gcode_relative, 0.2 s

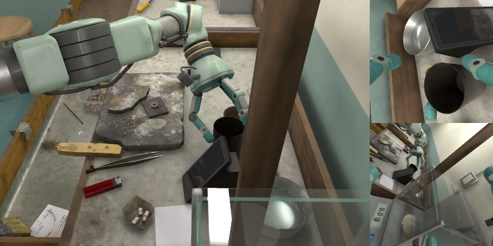R 484 -109 1139, 25 96 -14, 94 -20 29, 142, tips 0 -82 147, 71 41 147, -71 41 147. L 628 436 896, 42 -65 -64, -90 -21 -38, 89, tips 0 53 147, 46 -26 146, -45 -26 146. Camera 539 -103 1370, -1 75 -66, 100 2 0

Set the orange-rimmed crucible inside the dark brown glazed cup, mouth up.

T2 G91 G1 X0.0 Y0.0 Z0.0 A0.0 B0.0 C0.0 S76.4
T2 M100 (thumb) 0.0 -9.3 0.0
T2 M100 (index) -8.0 5.0 0.0
T2 M100 (middle) 7.3 4.8 0.0
